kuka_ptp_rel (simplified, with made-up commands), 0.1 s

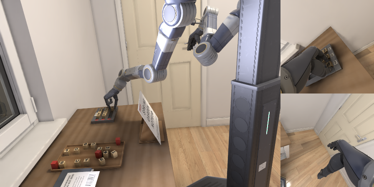R joints -66 50 72 128 -37 -97 -36, 422 -165 335, 0 0 -100, 100 0 0, 96, tips 15 -12 123, 21 106 124, 4 106 125, -13 107 122, -28 104 102. L joints 13 36 -8 39 -32 -57 70, 593 382 35, 0 1 -100, -46 -89 0, 7, tips 15 -30 124, 16 -59 125, 6 -45 62, -10 -42 56, -22 -42 51. Torso joints 688. Base. Camera -587 724 550, 85 -40 -34, -46 -88 -10

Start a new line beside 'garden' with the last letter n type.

R: PTP_REL {A1 0.03, A2 0.01, A3 -0.01, A4 -0.05, A5 0.00, A6 0.02, A7 0.01}
L: PTP_REL {A1 -0.07, A2 0.15, A3 -0.01, A4 -0.26, A5 -0.02, A6 0.05, A7 0.12}
L: GRIP(0.0)
